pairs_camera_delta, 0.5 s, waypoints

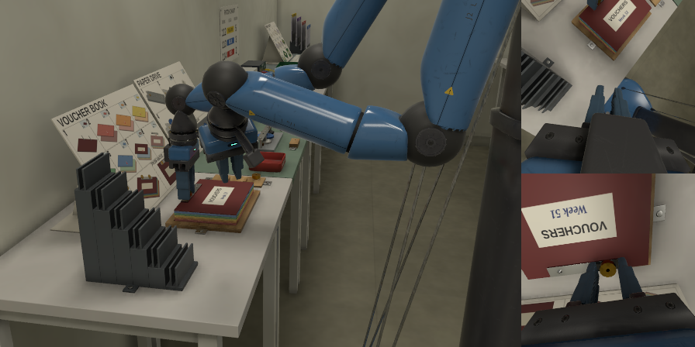R -180 43 1275, 0 94 34, -14 34 -93, 33. L -58 -3 1008, -2 62 79, 93 -27 23, 16. Base. Camera 533, 0 -94 -34

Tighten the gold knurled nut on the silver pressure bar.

R: position x=+0 y=+0 z=+0 rotation rx=+0.1 ry=-59.5 rz=-21.9 | L: position x=+0 y=-1 z=+0 | base forward=+0 left=+0 turn_left=+0.0
